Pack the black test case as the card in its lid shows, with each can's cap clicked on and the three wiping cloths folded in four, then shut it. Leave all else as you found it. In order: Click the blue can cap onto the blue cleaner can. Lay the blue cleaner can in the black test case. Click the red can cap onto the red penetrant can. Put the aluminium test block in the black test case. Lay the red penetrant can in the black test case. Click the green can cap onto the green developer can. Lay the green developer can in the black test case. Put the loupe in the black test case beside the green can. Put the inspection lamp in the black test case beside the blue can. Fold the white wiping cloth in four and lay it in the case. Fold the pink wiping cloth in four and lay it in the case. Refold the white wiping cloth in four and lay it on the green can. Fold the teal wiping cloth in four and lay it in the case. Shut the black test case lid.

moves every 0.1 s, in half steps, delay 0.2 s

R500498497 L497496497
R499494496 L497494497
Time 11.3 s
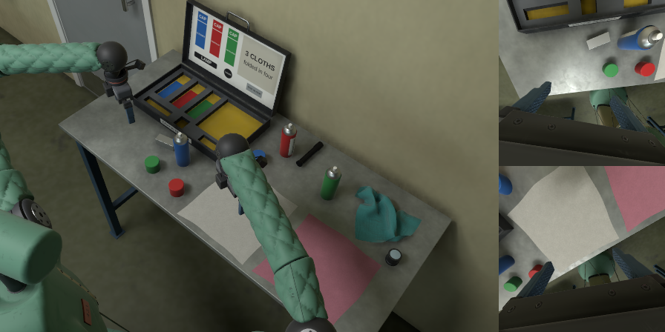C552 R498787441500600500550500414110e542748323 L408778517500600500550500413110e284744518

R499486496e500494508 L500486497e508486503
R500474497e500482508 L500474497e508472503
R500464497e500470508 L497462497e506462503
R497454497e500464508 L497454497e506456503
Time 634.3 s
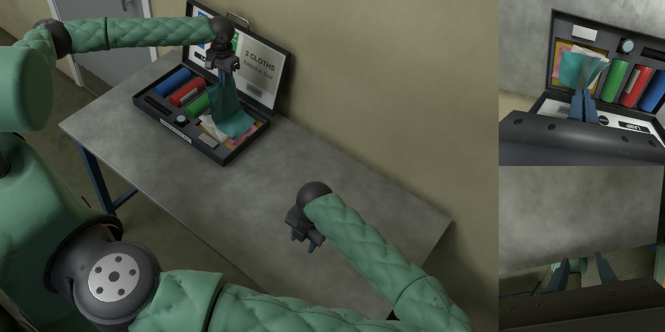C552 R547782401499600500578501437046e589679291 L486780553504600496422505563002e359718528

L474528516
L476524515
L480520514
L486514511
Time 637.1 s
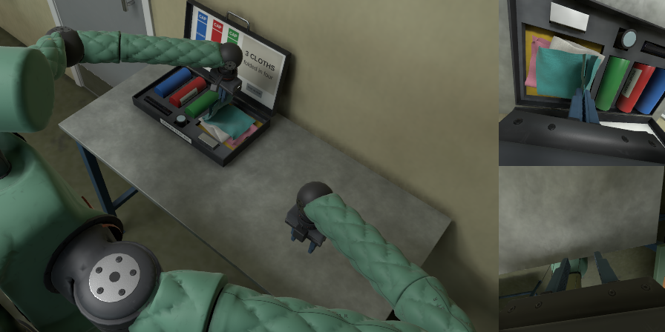C552 R547782401499600500578501437046e589679291 L487801554485598512424481562002e372724526

L519518485514500515500
L517516486511500514500
L516518485511500514500
L515518486514500515500
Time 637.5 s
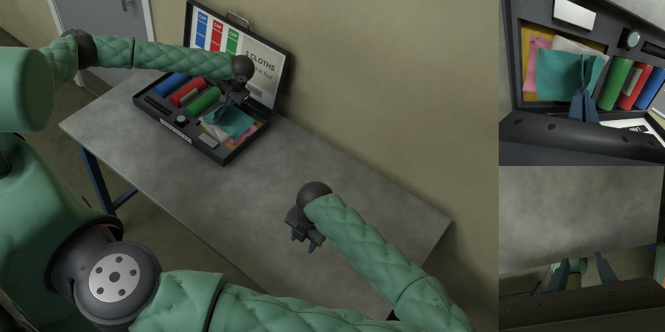C552 R547782401499600500578501437046e589679291 L491805551475595521427467560002e382725524

L515518486514500515500
L517516486512500516500
L517518486512500516500
L516518488514500515500e570506478
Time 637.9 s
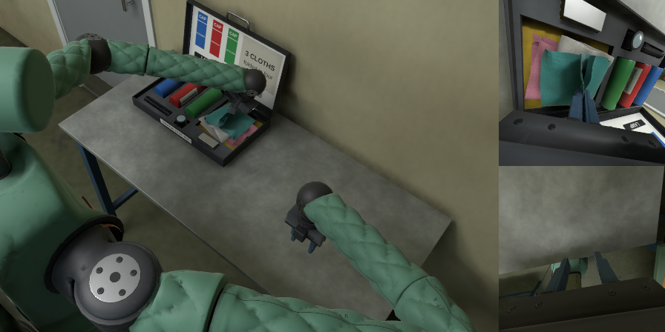C552 R547782401499600500578501437046e589679291 L495809548465589529431455556002e393726521

L515518486514500515500
L513516488511500514500
L512516489510500513500
L509510492508500509500
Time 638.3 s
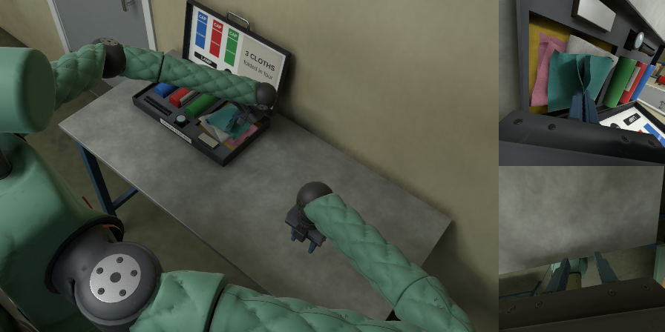C552 R547782401499600500578501437046e589679291 L499814546455582537437442551002e404727518

L504504493505500506500
hold
hold
L497498500
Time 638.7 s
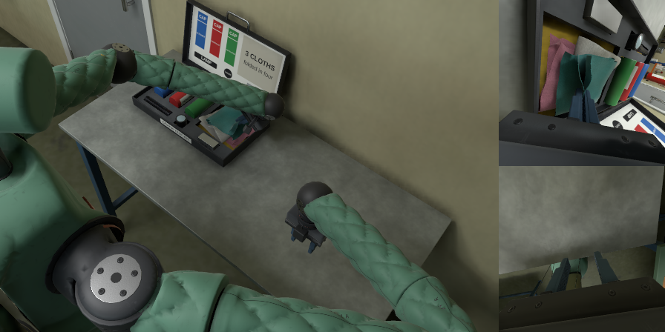C552 R547782401499600500578501437046e589679291 L501816544450577540441436548002e409728515

hold
hold
hold
L496500501
L493502501
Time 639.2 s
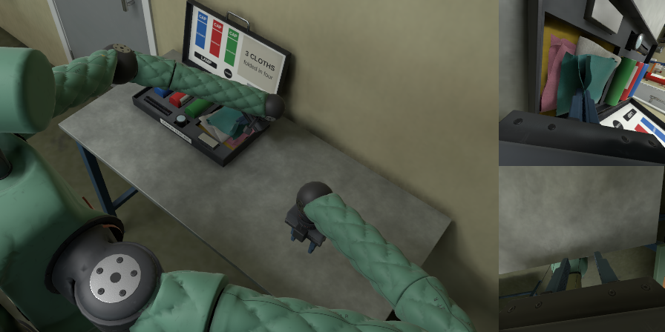C552 R547782401499600500578501437046e589679291 L501816544450577540441436549002e409728515

L493504501
L496502501
L496500501
hold
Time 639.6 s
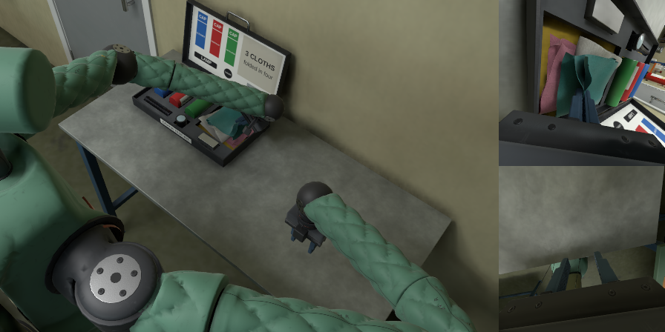C552 R547782401499600500578501437046e589679291 L500817545450577540441436549002e409729515

hold
hold
hold
L497498500500500500514
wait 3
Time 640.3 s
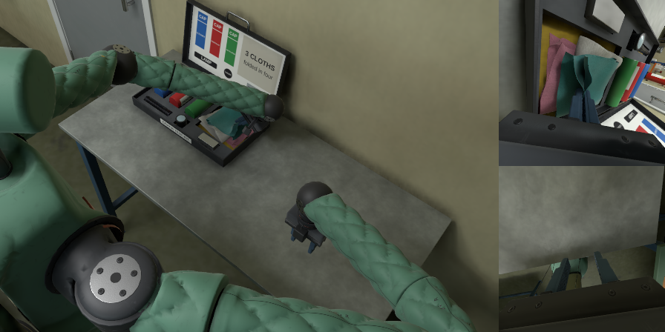C552 R547782401499600500578501437046e589679291 L500818545450577540441436549017e409729515

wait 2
L499492496
L504486493
L512476489
L519466482
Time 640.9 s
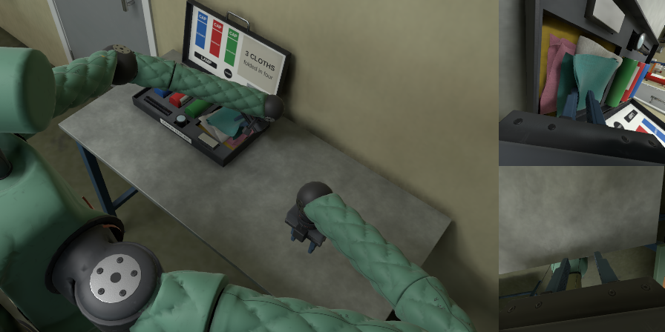C552 R547782401499600500578501437046e589679291 L500817544450577540441436549016e409729515

L525456477
L528450474
L523458478
L509476489
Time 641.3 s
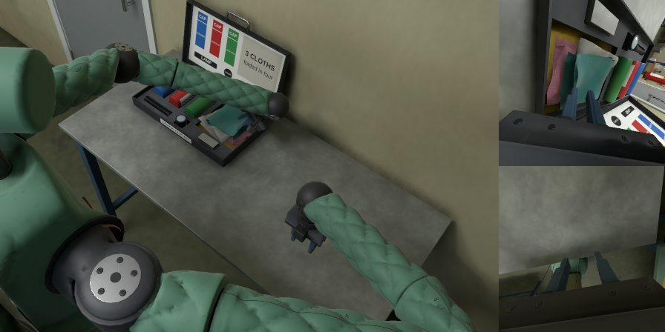C552 R547782401499600500578501437046e589679291 L505810541450577541441436549016e412726515

hold
hold
hold
L493486498502498496510
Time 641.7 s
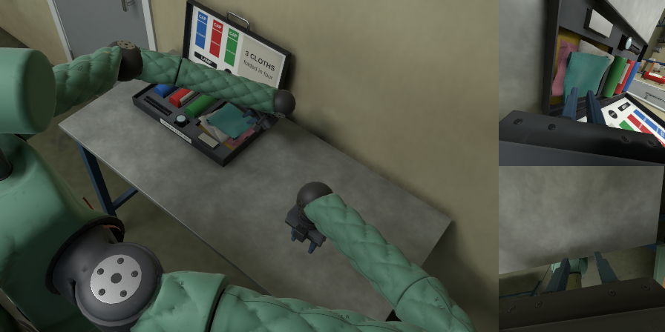C552 R547782401499600500578501437046e589679292 L508806538450577541441436549016e413725515

L487472495502496490500
L480456497502494482500
L475446496502492476500
L469436502504488472500
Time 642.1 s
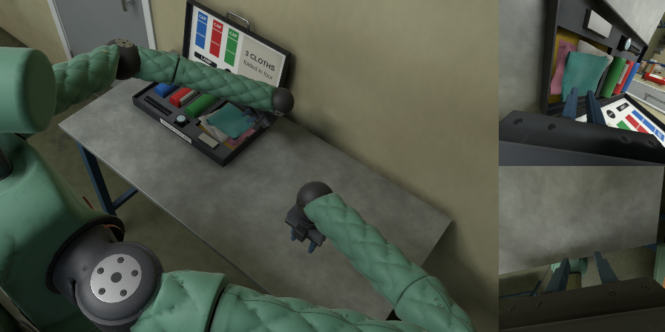C552 R548782401499600500578501437046e589679291 L506803538453579540437438547026e407723518

L470440506504486469500
L474450511502486468500
L483466511502486468500
L487474512502486468500e452498510
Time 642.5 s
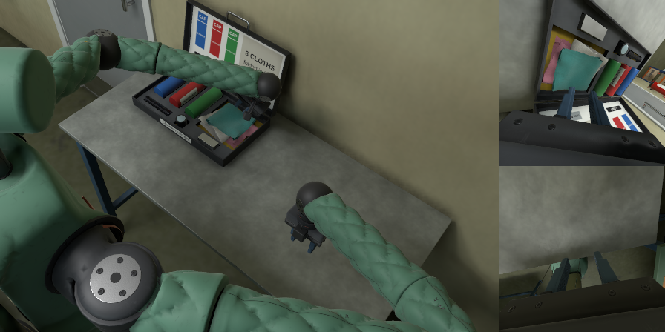C552 R547782401499600500578501437046e589679291 L501790539468586539421453539026e391720524

L485474514504486466500e450500508
L485472517504486466500
L483472516504486466500
L484470518504486466500
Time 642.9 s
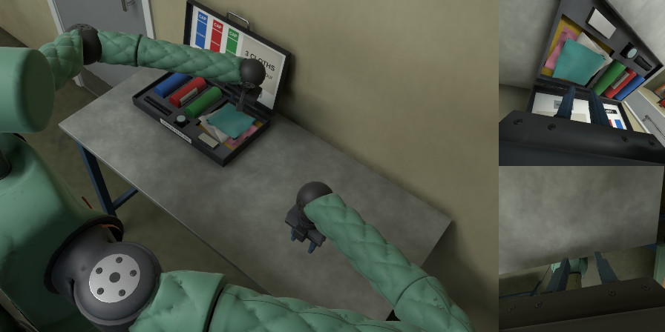C552 R548782401499600500578501437046e589679291 L498785541485591539409472530026e378720526

L484472518504488466500
L484472518504488466500
L485470517502486468500
L484470518504486466500
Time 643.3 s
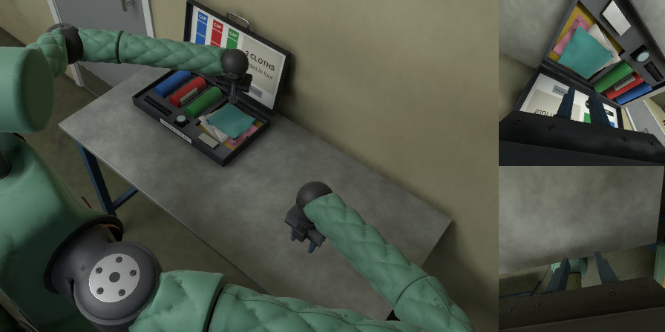C552 R547782401499600500578501437046e589679291 L496779545504591540402495520026e365721527

L485470519504486466500
L487472521504488466500
L487472521504488466500
L487470524504486466500
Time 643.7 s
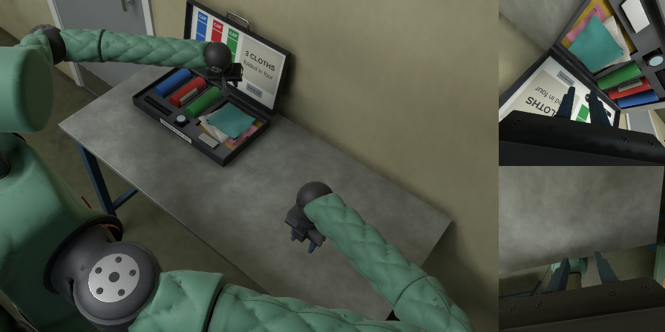C552 R547782401499600500578501437046e589679291 L493773549521587544402519510026e353723526

L487472524504486466500
L488470528504488466500
L488470531504488466500
L489468535504486466500
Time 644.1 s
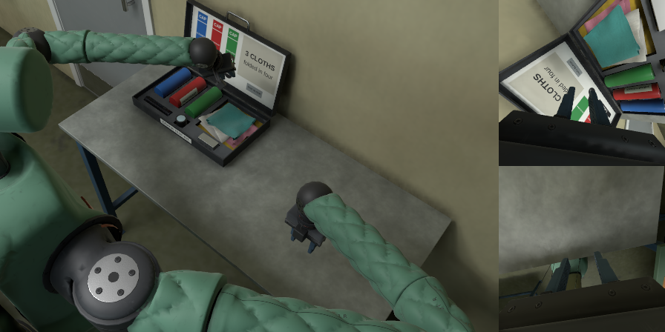C552 R547782401499600500578501437046e589679291 L491768554537579549409542502026e342725524

L490470537502486465500
L490470537504486466500
L492472538504486466500
L492470538504486466500
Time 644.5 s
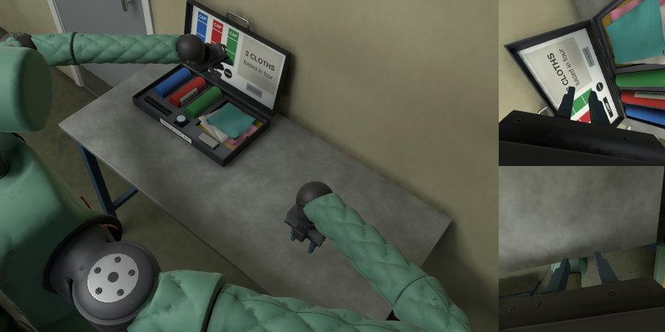C552 R547782401499600500578501437046e589679291 L489762562550567555422563494026e334728521

L490470539504488466500
L490470537504488466500
L490470537504486466500
L492470538505486468500
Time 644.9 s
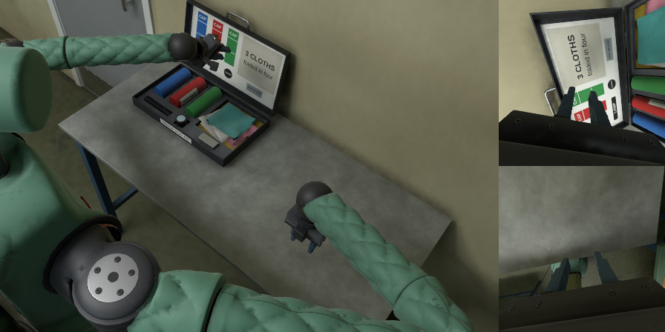C552 R547782401499600500578501437046e589679291 L488756571559552561441580489026e329732518

L490470539505486465500
L490470539505486465500
L489470538505486468500
L488472534505488470500
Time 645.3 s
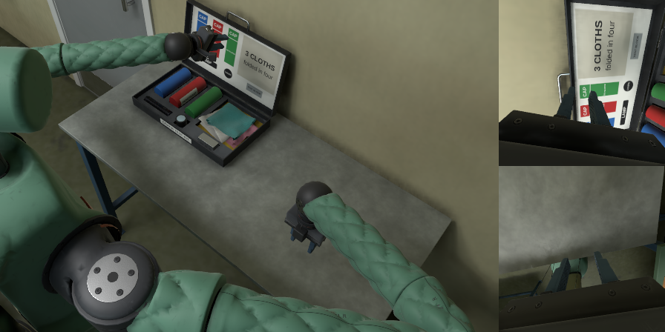C552 R547782401499600500578501437046e589679291 L487750579564535569463592487026e328740514

L489476527502488473500
L492482521502490479500e520530489
L494486514503494486500e519522493
L496490507502498493500
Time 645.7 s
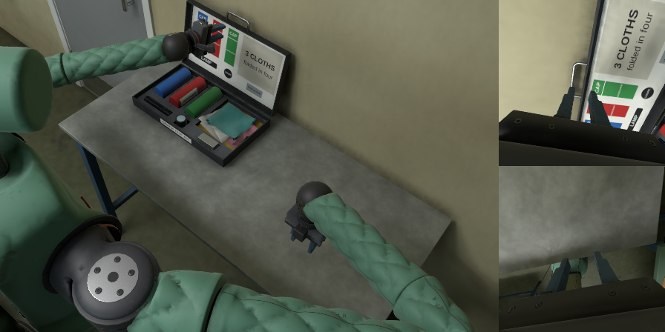C552 R547782401499600500578501437046e589679291 L485746586563521575484598486026e329748510

hold
hold
hold
hold
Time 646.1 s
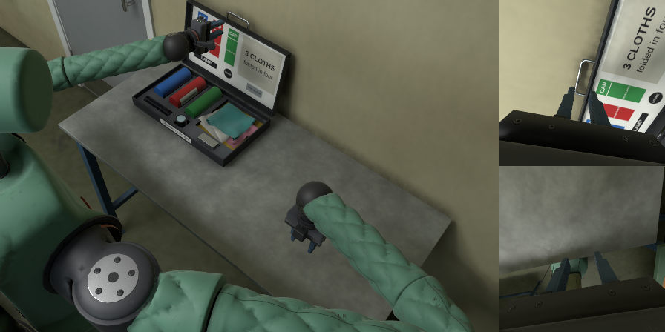C552 R547782401499600500578501437046e589679291 L484744587563517576489598487026e329749510

hold
L499496499
hold
L499496499
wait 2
L501498504501500499496
L507498510
L512498516501498499500
L516496520503498497500
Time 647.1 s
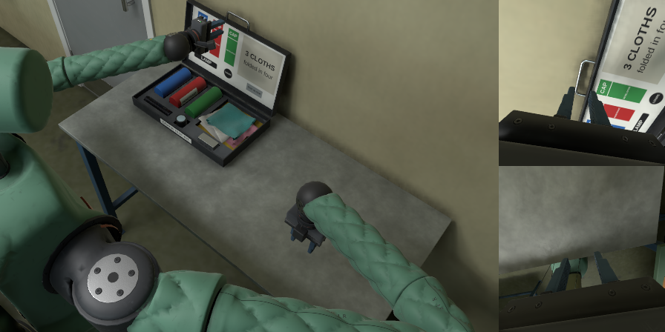C552 R547782401499600500578501437046e589679291 L485744588563517576489599487022e330749510

L520498527503500497500
L523498530504500496500
L523496533
L525498532503500497500
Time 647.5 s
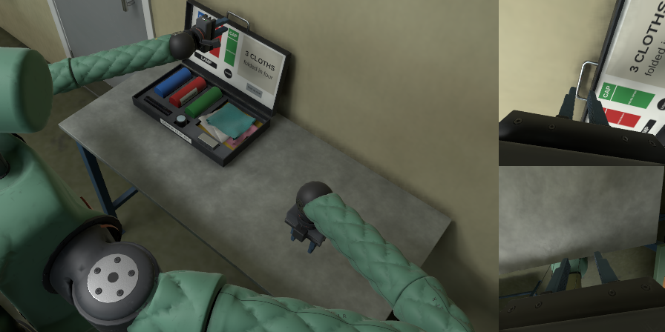C552 R547782401499600500578501437046e589679291 L489744593563514577491599489022e337751510

L523498533
L523502530
L520500527
L516500523
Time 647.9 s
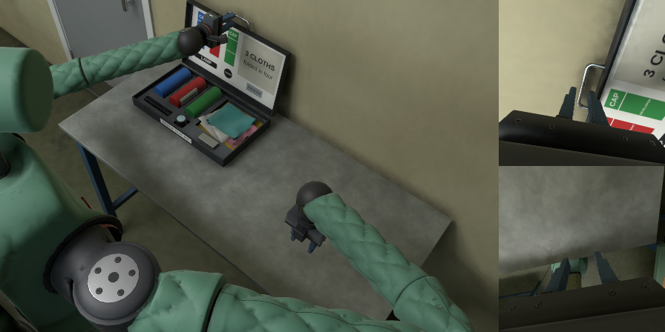C552 R547782401499600500578501437046e589679291 L495745600563512577492599491022e344752511

L514500517
L507498513
L501498507
L499498501
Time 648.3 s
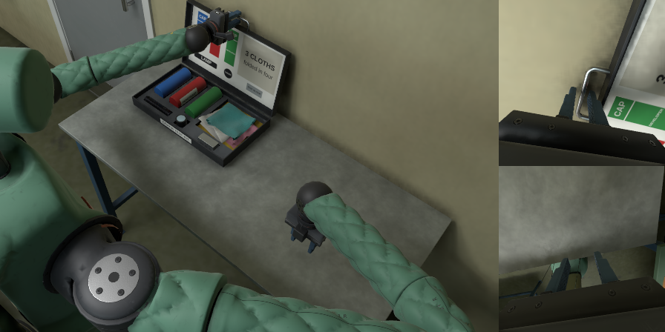C552 R547782401499600500578501437046e589679291 L499746605563512577492599491022e349752512

hold
hold
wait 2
L496498498
L494498500
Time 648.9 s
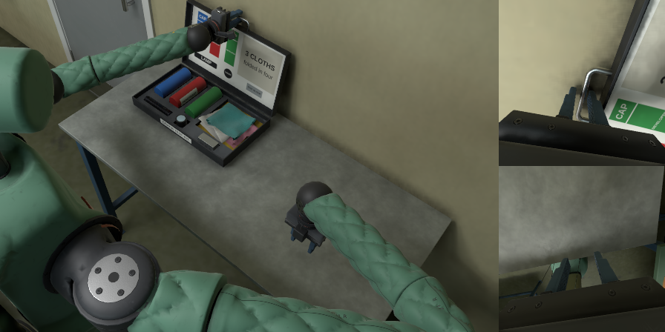C552 R547782401499600500578501437046e589679291 L500746606563512577492599491022e350752512

hold
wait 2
L497496500500500500495
hold
hold
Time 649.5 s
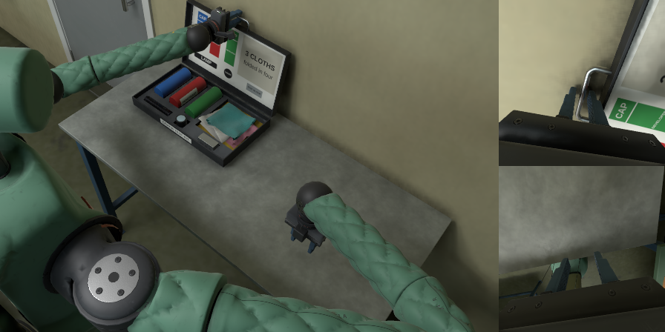C552 R547782401499600500578501437046e589679291 L499746606563512577492599491021e349752512

L497498497500500500495
hold
L496496498500500500497
hold
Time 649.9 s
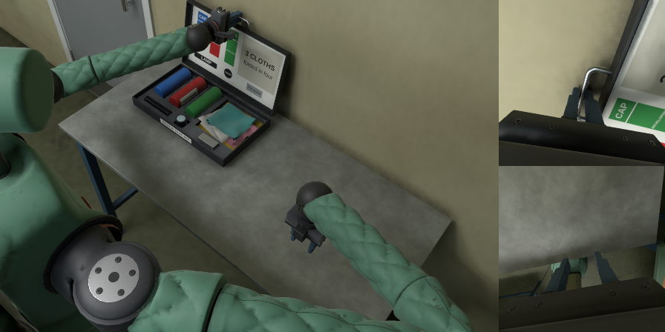C552 R547782401499600500578501437046e589679291 L499746606563512577492599491012e349752512

L497494500501500499497
hold
hold
hold
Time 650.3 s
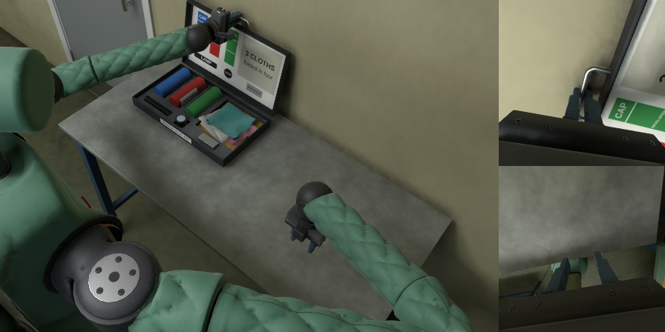C552 R547782401499600500578501437046e589679291 L499746606563512577492599491010e349752512

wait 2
L494494497
L493494493
L488492487500500497500
L482490481502500496500
L477490475503500494500
L474488470503500494500
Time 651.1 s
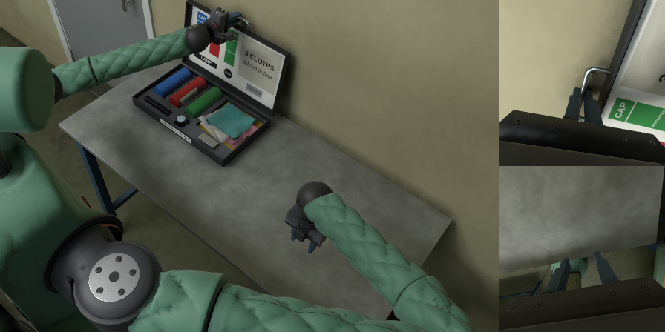C552 R547782401499600500578501437046e589679291 L498746604563511577492599492010e347753511

L467488462503500494500
L464490457503500494500
L462492454503502494500
L460494452502502496500
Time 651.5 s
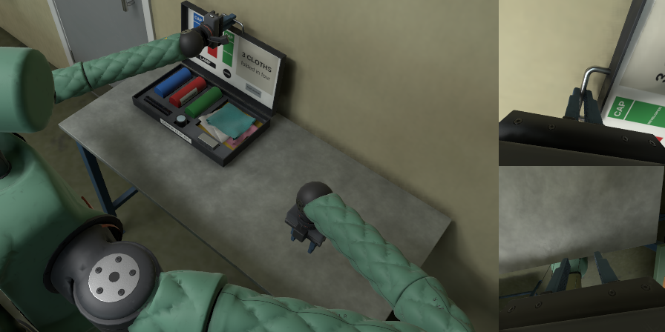C552 R547782401499600500578501437046e589679291 L493744598562507578495600495010e340757507

L460496452e465506486
L459500451500500497500e465504486
L460502452e464506485
L464504457
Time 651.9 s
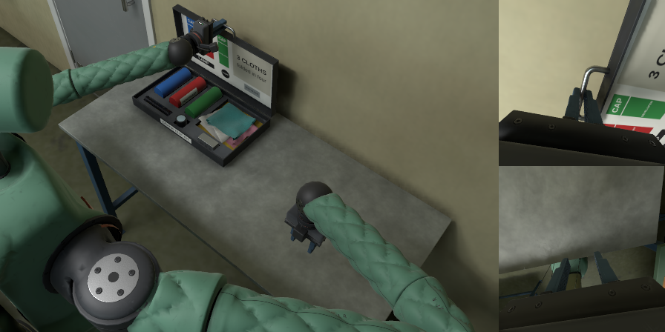C552 R547782401499600500578501437046e589679291 L485743588563504578497600497010e330758503

L469504461
L474504467497502500500
L478504474
L484502480
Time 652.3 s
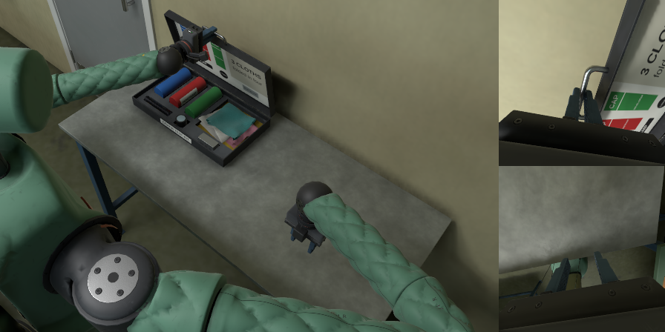C552 R547782401499600500578501437046e589679291 L478745579562503578497600498010e322759500

L490500487
hold
hold
hold
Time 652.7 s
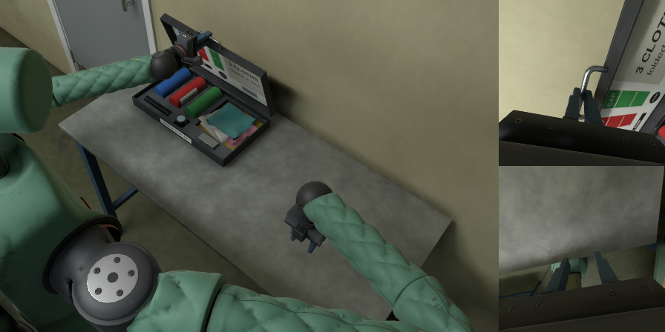C552 R547782401499600500578501437046e589679291 L475746576563504578497600498010e319759499

L495498494
L492500491
L488502484
L484504480
L478508474497500500500
